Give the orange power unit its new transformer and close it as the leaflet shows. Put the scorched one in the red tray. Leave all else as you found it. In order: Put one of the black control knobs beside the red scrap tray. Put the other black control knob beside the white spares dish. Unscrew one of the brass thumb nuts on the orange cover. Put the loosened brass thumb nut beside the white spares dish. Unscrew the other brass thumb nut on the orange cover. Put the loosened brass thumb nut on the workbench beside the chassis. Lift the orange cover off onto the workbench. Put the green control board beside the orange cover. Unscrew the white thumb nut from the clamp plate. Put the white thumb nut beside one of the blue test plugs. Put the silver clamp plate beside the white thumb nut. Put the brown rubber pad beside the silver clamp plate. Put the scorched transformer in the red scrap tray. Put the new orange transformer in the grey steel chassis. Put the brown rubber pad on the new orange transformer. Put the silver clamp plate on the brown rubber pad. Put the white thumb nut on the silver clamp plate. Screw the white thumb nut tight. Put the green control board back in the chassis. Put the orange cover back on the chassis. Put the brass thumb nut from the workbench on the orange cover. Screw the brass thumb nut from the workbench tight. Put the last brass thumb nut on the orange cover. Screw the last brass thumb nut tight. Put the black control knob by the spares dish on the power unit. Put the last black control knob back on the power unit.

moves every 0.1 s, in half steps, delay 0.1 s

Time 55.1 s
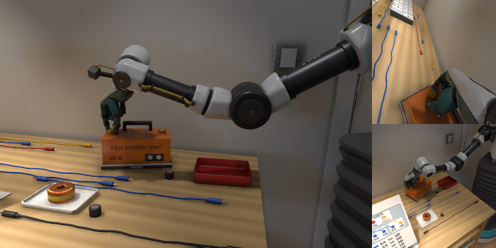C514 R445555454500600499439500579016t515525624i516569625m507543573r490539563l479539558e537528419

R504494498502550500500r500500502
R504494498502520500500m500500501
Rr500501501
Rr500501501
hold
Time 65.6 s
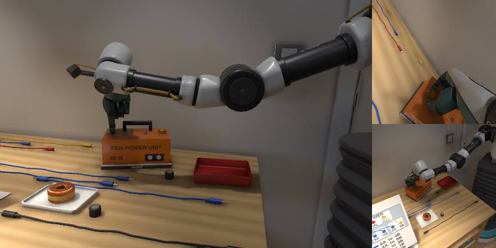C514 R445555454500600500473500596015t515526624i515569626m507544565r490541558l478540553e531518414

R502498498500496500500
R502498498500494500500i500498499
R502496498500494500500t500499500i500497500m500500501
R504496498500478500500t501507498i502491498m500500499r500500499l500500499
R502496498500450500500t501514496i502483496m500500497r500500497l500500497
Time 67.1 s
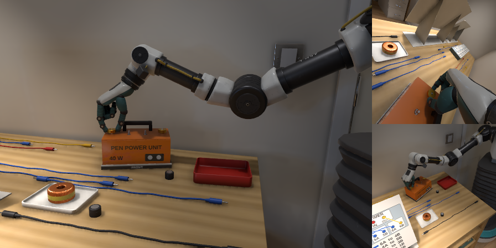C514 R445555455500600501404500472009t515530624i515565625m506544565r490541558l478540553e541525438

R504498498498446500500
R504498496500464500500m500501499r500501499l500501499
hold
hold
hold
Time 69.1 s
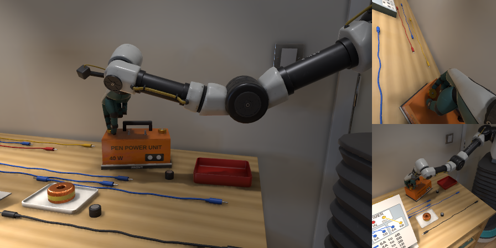C514 R445555454500600499456501590015t515526624i515569626m506543571r490539563l479539557e535525417

R504494498502526500500m500500502r500500502l500500502
Rm500501502r500500502
Rr500501501
Rr500501501
hold
hold
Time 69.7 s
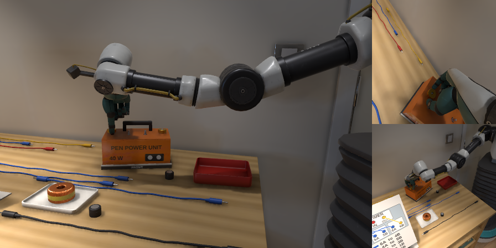C514 R445555454500600500473500596015t515526624i515569626m507544574r491540566l479539559e530518414

R502496498
hold
R502496498
R502496498
hold
hold
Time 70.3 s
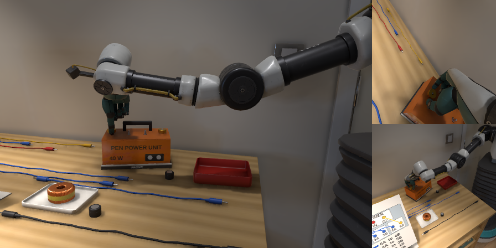C514 R444555454500600500473500596015t515526624i515569626m507544574r491540566l479539559e530517414

R504496498500498500500t500509500i500494500
R504496498500496500500
R504496500500494500500t500504500i500499500
R504496500500488500500t500502499i501494498
R504498500500464500500t500509497i502486496m500500498r499500498l500501499
R504496500500438500500t501516494i503480494m500500497r500500497l501500497
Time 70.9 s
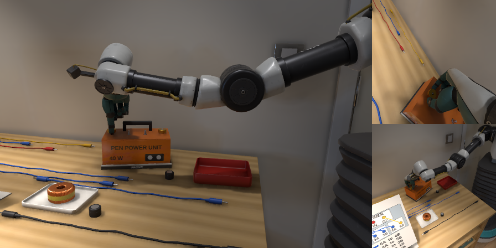C514 R444555454500600500469500595011t515530625i515567626m507544574r491540566l479539559e531519414

R504496500500414500500t501518494m500500497r500500497l501501497
R506496500500398500500i503481494m500500497r500500497
R506494500500388502500m500500497r500500497l500500498
R504494500498382502500m500500497r500500497l500500498
R504494500498384500500t499517494m500500497r500500497l500500498
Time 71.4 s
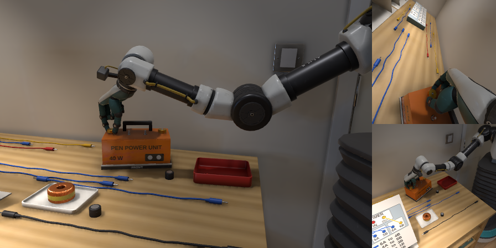C514 R445555454501600500414500552009t517531624i515565625m507544569r490540561l479540555e540531425

R504494500500388500500
R504494500500400502500m500500497r500501497l500501498
R502494500498416502500
R502494502498432500500m500500497l500501498
R502494502498440500500m500501498r499501499l500501499
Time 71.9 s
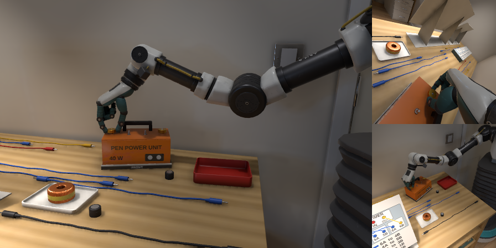C514 R445555454500600501405500467009t517530624i515565625m507544565r490541557l479541552e540524438

R502494500498452500500
R504494500500472500500
Rt498518494r500502499
hold
hold
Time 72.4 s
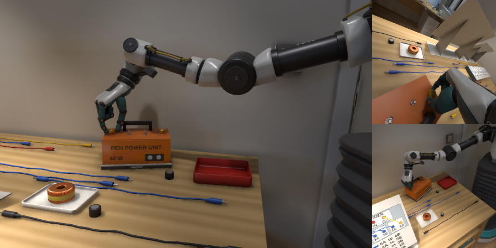C514 R445555454500600500421500438010t517530624i515565625m507545563r490542556l478542551e534511438

R504494500500504500500t499510497i502490497r500499500
R504494500500510500500t500501500i500499500
R502494500500530500500t500498500i500502500
R502494498500550500500t500497500i500502500
R504496496500562500500
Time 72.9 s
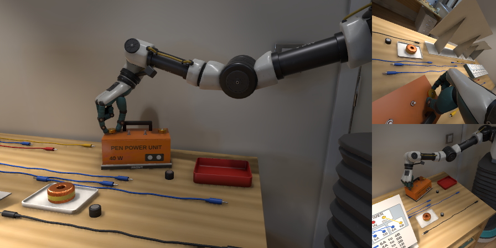C514 R445555455500600500417500445013t517528624i515566626m507545563r490542556l478542551e536515438

R504496494500576500500i500501500
R502496496500590500500
R502496496500604500500
R502496496500614500500t499500500m500499504r500499504l501498502
R502498496500618500500t499499500m500499506r500499503l501497503
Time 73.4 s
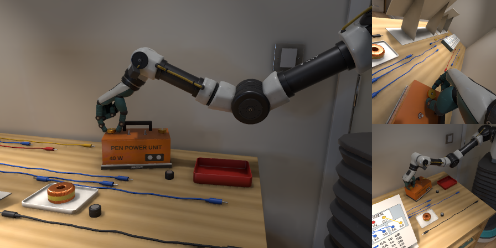C514 R445555455501600500400501509015t517527624i515568625m507545563r490542556l478542551e542530434

R500498496502620500500t498499500m499500506r500499507l500498505
R500496496502610500500m499501504r500499505
R502494496502600500500m500501503r500499504l501500503
R504494498502588498500m500500502r500500502l501500502
R504494498502560498500m500500502r500500502
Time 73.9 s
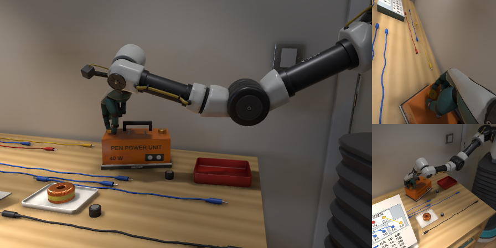C514 R444555454499600499448500586016t515526624i515568625m506545570r490540564l478539557e535525418

R504494498502528498500m500500502r500500502l500500502
Rm500500502
hold
Rm500499501
R504496496t500508500i500495500m500499501
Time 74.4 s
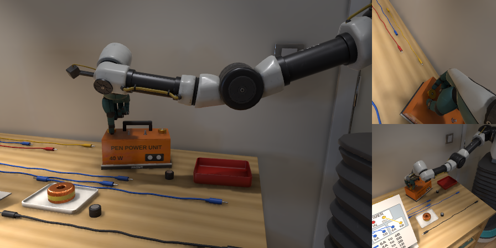C514 R445555454500600500473500596016t515526624i515568625m506544573r490540566l479539559e530517414

R504496496500496500500t500509500
Rt500504500i500497500
R504498500500494500500t500503499i501493498
R504498500500484500500t501509497i502485496m500500497r500500497l500501498
R504498500500456500500t501517494i503480493l501500497
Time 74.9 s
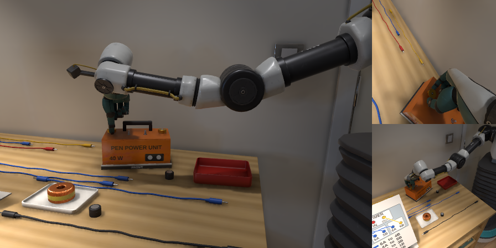C514 R445555454500600500470500595010t515529624i515566626m506543574r490540566l479539559e531518414

R504496498500430500500i503481494m500500497r500500497l501501497
R504496500500408502500t501517495i503480494m500500497r500500497l501501497
R504496498500394500500i503481494m500500497r500500497
R504496500500384500500m500500497r500500497l500500498
R504496498500382500500m500500497r500500497l500500498
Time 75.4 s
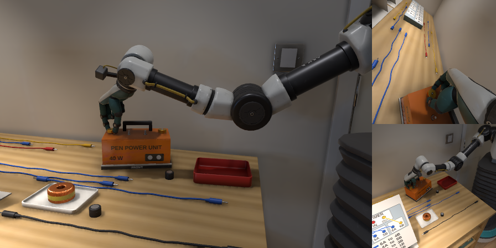C514 R445555454501600500416500555009t516530624i515565625m507544568r490540561l479540555e539531423

R504496498498386502500
R504496498498390500500t499517495m500500497r500501498l500501498
R504496498498406500500
R504496498498422500500
R504496500498436500500t500517494m500501498r499501499l500501499
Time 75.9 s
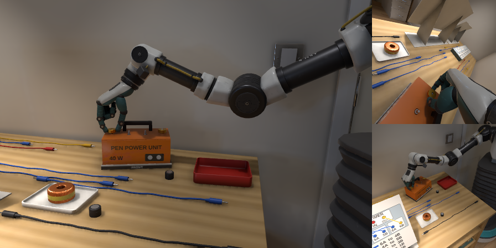C514 R445555454500600501405501470009t515530624i515565625m507544564r491541558l479541552e541526437

R502496500498442500500t500513496i502485496
R504496498500458500500t500507498i502491498m500501499r500501499
Rr500501499
R504496498500494500500t499508498
hold
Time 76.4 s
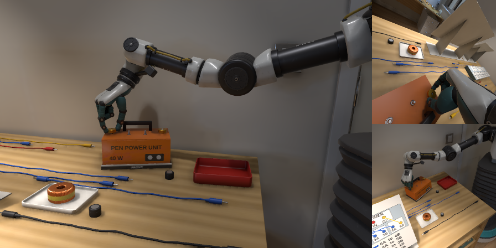C514 R445555454500600500421500439011t515529624i515565626m507545563r490542556l478542551e534512438

hold
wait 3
R506496498
hold
hold
R506496498500502500500t500507498i501492498
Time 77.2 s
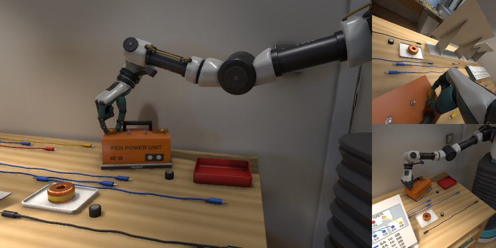C514 R445555455500600500421500439011t515529624i516565626m507545563r490542556l478542551e534511438

R506496498500508500500t500503499i500497499
R506496498500530500500t500499500i500501500
R504496496500552500500t500497500i500502500
R504496496502568502500t500497500i500502500
R502496496500582500500
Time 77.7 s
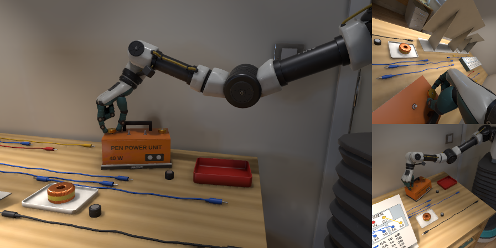C514 R445555454501600500409500459014t515527624i515568626m507545563r490542556l478542551e538519439

R502496496500596500500
R502496496500606500500
R502496496502614500500
R502496496502618500500
R500496496502618500500
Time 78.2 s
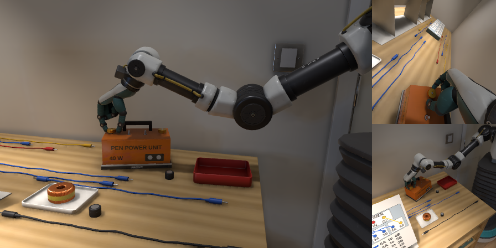C514 R445555454500600499409501541016t515526624i515569626m507545563r490542556l478542551e542532430

R500494496502610500500
R502494498502598500500
R504494498502584500500m500499505r500500503l501498502
R506496498502552498500m500499506r500499504l501497503
R504494498502522498500m500500506r500500505l500498505
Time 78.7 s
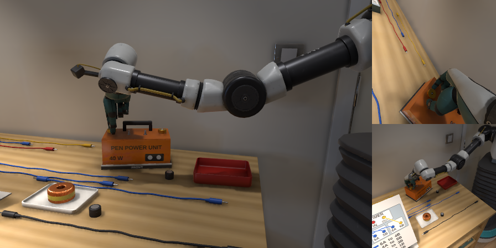C514 R445555454499600500469500595016t515526624i515569626m507544565r490542558l479541552e532521415

R504496498m499500506r500500504
Rm499500505r500500503
Rm500499503l500500502
Rm500500502r500500502
Rl501500502
R502496498
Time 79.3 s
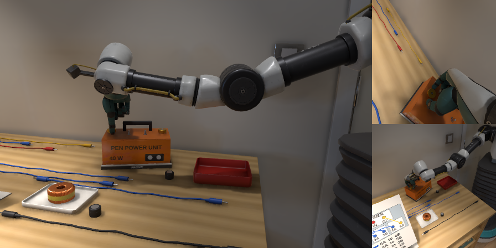C514 R445555454500600500473500596015t515526624i515569626m506543573r490542564l478539558e531518414

Rr500499501l501500502
R502496498l500500501
Rr500499501
hold
Ri499498499
Rt500510501i500494500
R504496498500496502500t500510500
